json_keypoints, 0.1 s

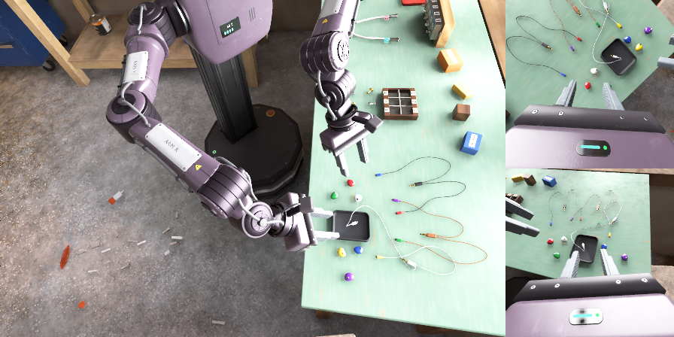R 721 -194 102, 36 67 -65, 88 -47 0, 40. L 647 -42 100, 44 -3 -90, -5 -100 1, 50. Camera 868 -390 783, -48 19 -86, 59 79 -15
{"right": {"points": [678.3, -273.8, 180.0, 694.7, -179.5, 101.8, 747.6, -207.7, 101.8]}, "left": {"points": [593.8, -38.5, 207.6, 644.9, -76.9, 100.1, 648.5, -6.7, 99.8]}}

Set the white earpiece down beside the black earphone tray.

{"done": true}
